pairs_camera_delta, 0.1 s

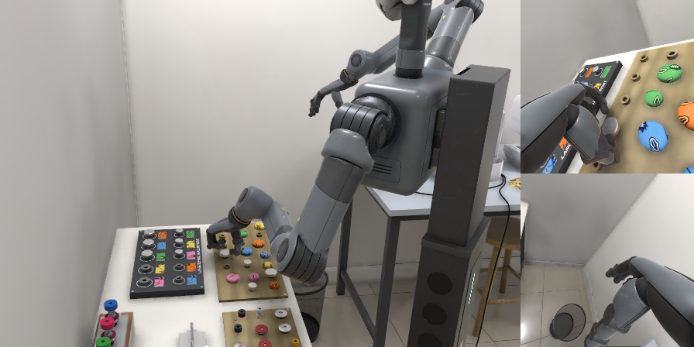R 233 -202 1875, -2 93 37, -84 -22 50, 96, tips 17 -13 122, 29 106 123, 6 107 125, -18 107 121. L -104 228 1568, -2 93 37, 88 19 -43, 21, tips 17 -20 108, 26 -72 109, 6 -44 75, -13 -40 67. Base. Camera 818, 2 -93 -37

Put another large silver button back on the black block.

R: position x=+0 y=+0 z=+0 | L: position x=+0 y=+6 z=+2 grip=-3 thumb thumb_x=+0 thumb_y=-3 thumb_z=+0 index index_x=+0 index_y=+1 index_z=+0 middle middle_x=+0 middle_y=+0 middle_z=+0 ring ring_x=+0 ring_y=+0 ring_z=+0 | base forward=+0 left=+0 turn_left=+0.0
